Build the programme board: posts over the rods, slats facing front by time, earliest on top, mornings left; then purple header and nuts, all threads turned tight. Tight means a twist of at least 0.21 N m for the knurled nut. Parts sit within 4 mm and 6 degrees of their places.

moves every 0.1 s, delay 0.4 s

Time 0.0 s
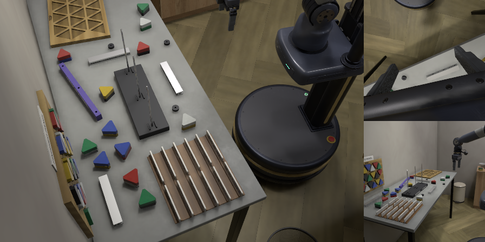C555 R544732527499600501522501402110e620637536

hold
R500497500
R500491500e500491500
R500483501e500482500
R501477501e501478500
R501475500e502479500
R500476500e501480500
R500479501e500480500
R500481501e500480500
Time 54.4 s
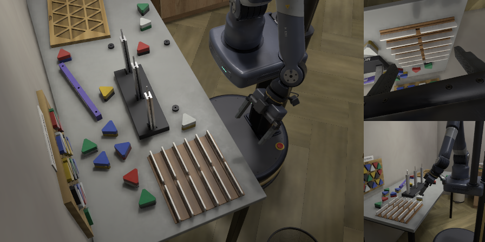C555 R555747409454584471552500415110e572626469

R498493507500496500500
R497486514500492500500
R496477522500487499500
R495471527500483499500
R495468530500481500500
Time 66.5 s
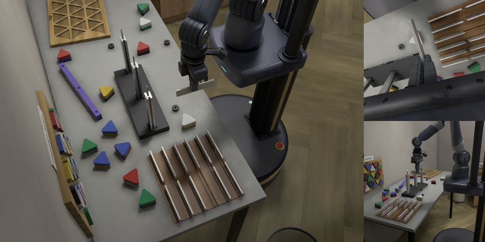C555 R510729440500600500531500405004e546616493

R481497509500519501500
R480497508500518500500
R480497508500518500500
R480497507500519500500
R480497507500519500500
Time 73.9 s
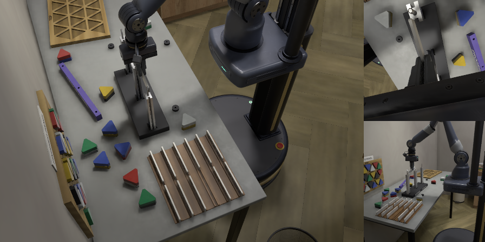C555 R467736461501600498407500463004e523623495

R500505502
R500506502
R500507502504500501500
R501507502
R501506501
R501505501503500501500
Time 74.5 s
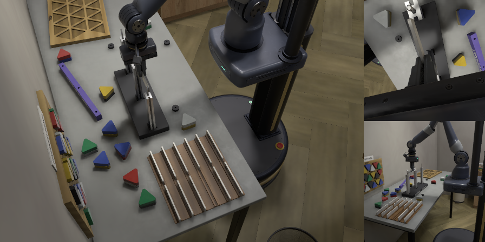C555 R467737462501600498407500463004e522623495

hold
hold
R500499502502500500500
R499494501501500500500
R496490499
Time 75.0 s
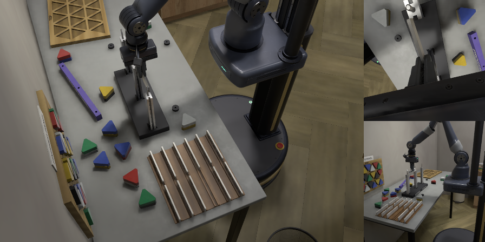C555 R467738462500600499407500463004e522624494

R495490499
R496494500
hold
hold
hold
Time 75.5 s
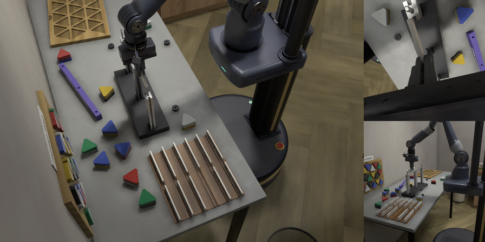C555 R466735462500600500407500463004e523624494

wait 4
R501501501
R501504501
R501505500
R501505500
R501505501
R501505501
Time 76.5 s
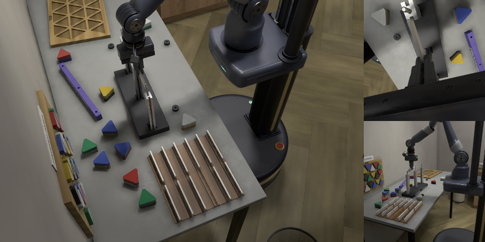C555 R465735462500600500407500463004e523623494

R500505501
R500505501
R500505501
R501504501
hold
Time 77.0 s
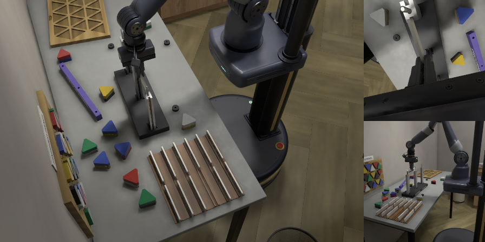C555 R466738461500600500407500463004e521624493

hold
R500501501
R500509501
R501519501501500499500
R501532500501500497500
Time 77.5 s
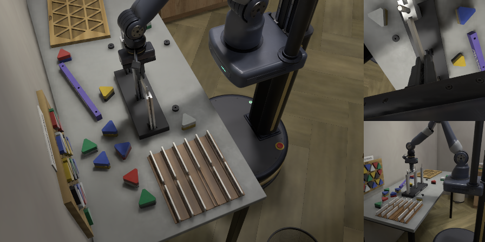C555 R465740461500600500407500463004e520625493

R501543500501500496500
R500548501501500496500
R500546501501500498500
R501545501
R501543501
